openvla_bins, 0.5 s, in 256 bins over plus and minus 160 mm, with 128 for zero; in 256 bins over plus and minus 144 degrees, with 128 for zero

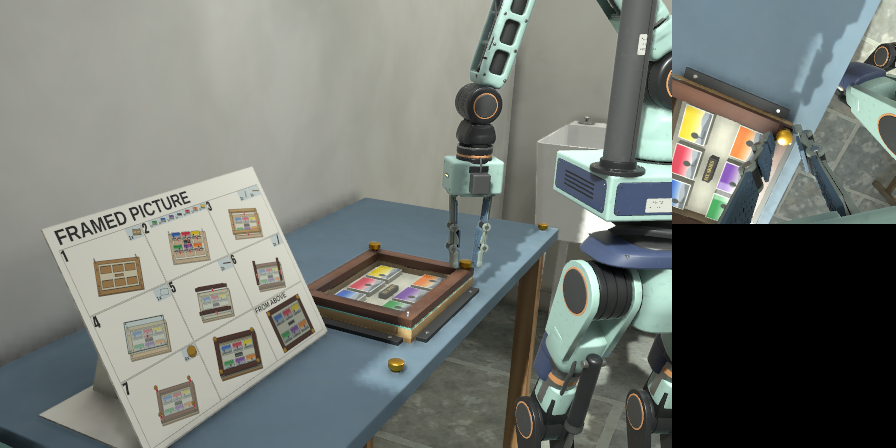R 242 57 1376, -2 96 29, 99 -2 15, 31. Base. Camera 516, 2 -96 -29

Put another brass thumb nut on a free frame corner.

136 94 171 128 111 123 73 128 128 128
